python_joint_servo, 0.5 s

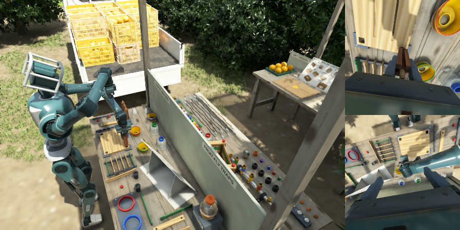R joints 134 32 -103 96 -52 98 -117, 398 -122 478, 0 0 -100, 0 100 0, 110. L joints 93 -12 -119 65 -74 65 -17, 447 -113 121, -1 0 -100, 100 0 -1, 30. Torso joints 491. Base. Camera 268 -1409 1297, 33 72 -61, 91 -41 0
right.servo_j([2.346, 0.561, -1.798, 1.684, -0.905, 1.704, -2.047])
right.gripper.move(0.110)
left.servo_j([1.617, -0.218, -2.068, 1.128, -1.286, 1.137, -0.300])
left.gripper.move(0.030)
torso.move(0.491)
base.move(0.000, 0.000, 0.000)

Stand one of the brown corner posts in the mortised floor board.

left.servo_j([1.585, -0.231, -2.084, 1.100, -1.298, 1.121, -0.306])
left.gripper.move(0.000)
